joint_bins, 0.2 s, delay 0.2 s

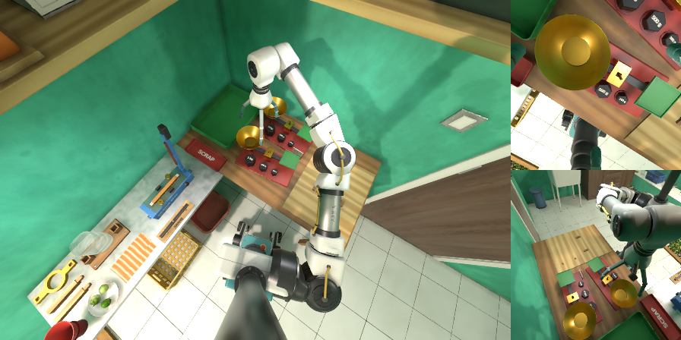R joints 117 -2 -84 45 -78 108 -29, 602 125 292, 1 1 -100, -20 -98 -1, 175, tips 0 -96 200, 84 48 200, -84 49 199. Torso joints 275. Camera 123 13 935, 37 10 -92, 26 -96 0

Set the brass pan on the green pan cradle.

done
